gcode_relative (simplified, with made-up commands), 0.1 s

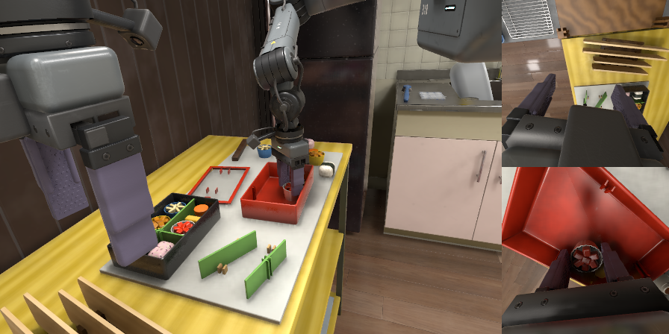R 338 -107 901, 0 0 -100, 62 -79 0, 51. L 420 420 1151, 0 0 -100, 90 -43 0, 94. Base. Camera 244 593 1279, 24 -88 -41, -97 -23 -8

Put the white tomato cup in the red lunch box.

T1 G91 G1 X0.0 Y0.1 Z-0.5 A-0.2 B0.0 C0.0 S65.6
